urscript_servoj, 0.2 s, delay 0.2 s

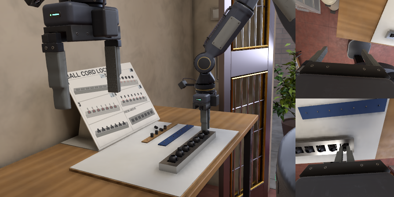R joints 9 34 -3 110 -31 37 18, 426 -279 59, 0 0 -100, -7 -100 0, 10. L joints -4 9 -14 92 -18 77 -6, 418 341 297, 0 0 -100, 0 -100 0, 110. Torso joints 507. Camera 151 675 369, 45 -87 -20, -89 -45 -5
servoj([0.1537, 0.5848, -0.0504, 1.9202, -0.5399, 0.6417, 0.3170]) # right
rq_move(231) # right
servoj([-0.0775, 0.1611, -0.2445, 1.6000, -0.3156, 1.3387, -0.0966]) # left
rq_move(0) # left
set_torso([0.507])

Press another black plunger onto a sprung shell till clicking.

servoj([0.1534, 0.5832, -0.0496, 1.9210, -0.5392, 0.6421, 0.3166]) # right
rq_move(203) # right
servoj([-0.0778, 0.1598, -0.2444, 1.6013, -0.3160, 1.3384, -0.0963]) # left
